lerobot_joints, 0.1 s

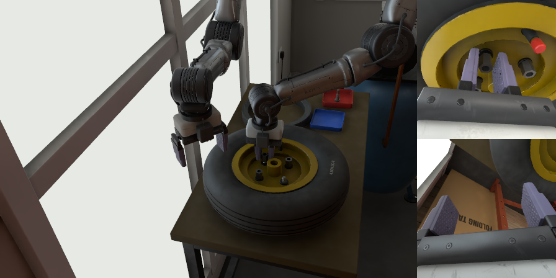R joints 21 4 -7 83 6 -103 -38, 522 -220 265, 0 0 -100, -70 71 0, 94. L joints 21 -7 -70 61 18 -76 69, 319 -119 115, 0 0 -100, -8 100 0, 24. Torso joints 658. Camera 1198 94 837, -74 -32 -59, -33 94 -10
{"right_j1.pos": 20.5, "right_j2.pos": 4.0, "right_j3.pos": -7.4, "right_j4.pos": 82.8, "right_j5.pos": 6.5, "right_j6.pos": -102.6, "right_j7.pos": -37.8, "right_grip.pos": 100, "left_j1.pos": 20.7, "left_j2.pos": -7.4, "left_j3.pos": -69.8, "left_j4.pos": 61.2, "left_j5.pos": 17.6, "left_j6.pos": -75.9, "left_j7.pos": 69.3, "left_grip.pos": 25, "t1.pos": 658.1}

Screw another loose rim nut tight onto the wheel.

{"right_j1.pos": 20.6, "right_j2.pos": 4.0, "right_j3.pos": -7.5, "right_j4.pos": 82.8, "right_j5.pos": 6.5, "right_j6.pos": -102.7, "right_j7.pos": -37.8, "right_grip.pos": 100, "left_j1.pos": 18.3, "left_j2.pos": -8.7, "left_j3.pos": -65.4, "left_j4.pos": 60.9, "left_j5.pos": 13.1, "left_j6.pos": -77.0, "left_j7.pos": 97.2, "left_grip.pos": 25, "t1.pos": 657.8}
